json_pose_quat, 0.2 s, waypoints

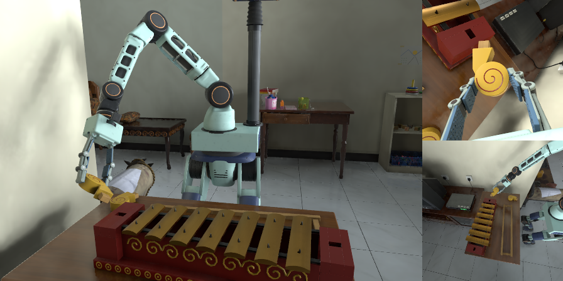R 570 -268 891, 64 6 -77, 71 -44 55, 62. Base. Camera 1343 208 1202, -96 -18 -23, -18 98 -1
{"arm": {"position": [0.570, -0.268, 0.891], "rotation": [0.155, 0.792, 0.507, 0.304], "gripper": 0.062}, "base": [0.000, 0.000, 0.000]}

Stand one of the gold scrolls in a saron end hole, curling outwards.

{"arm": {"position": [0.577, -0.249, 0.913], "rotation": [0.219, 0.709, 0.609, 0.280], "gripper": 0.047}}
